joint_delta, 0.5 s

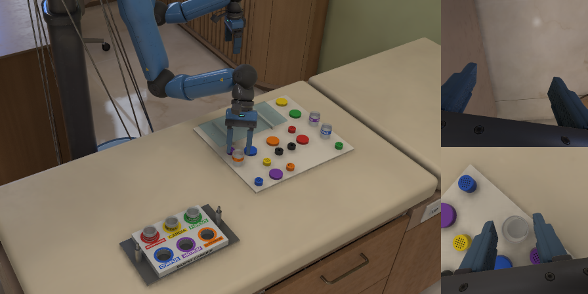R joints 45 11 108 -29 -105 -123, 321 -602 841, -20 -46 -87, -92 39 0, 48. L joints -18 22 93 0 -115 18, 529 67 816, 0 0 -100, 0 100 0, 94. Torso joints 598. Base. Camera -171 -1821 1925, 26 73 -63, 95 -30 4

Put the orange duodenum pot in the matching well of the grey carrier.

R500495488502515509485 B500500500
